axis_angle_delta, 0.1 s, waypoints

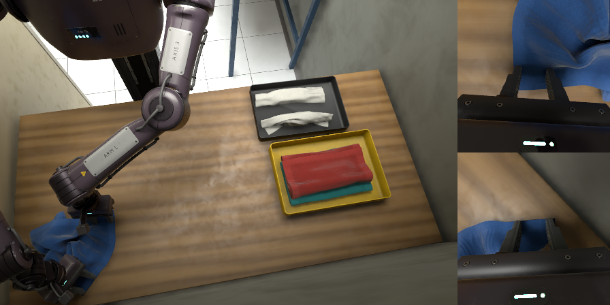R 662 -201 20, 23 26 -94, 75 -66 0, 37. L 487 -147 20, 26 -2 -97, -8 -100 0, 39. Base. Camera 664 185 1012, -32 8 -94, 16 99 3

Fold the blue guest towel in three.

right position: 0.0 0.0 -0.1; rotation: -0.12 -0.09 0.99 0.5
left position: 0.0 0.0 -0.1; rotation: 0.26 -0.35 -0.90 0.8; gripper: 3.8
base: 0.0 0.1 0.0
